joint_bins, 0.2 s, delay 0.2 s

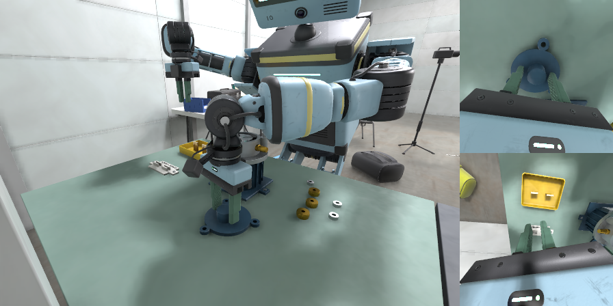R joints 146 62 -100 118 -72 96 38, 429 -297 221, -1 0 -100, -30 95 0, 18. L joints 112 10 -91 56 86 -84 36, 633 77 29, 0 -1 -100, -18 -98 1, 50. Torso joints 379. Base. Camera 915 335 311, -71 -61 -36, -65 76 -1

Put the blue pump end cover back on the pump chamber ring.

128 128 128 128 128 128 128 41 128 128 128 128 128 128 128 116 128 128 128 128
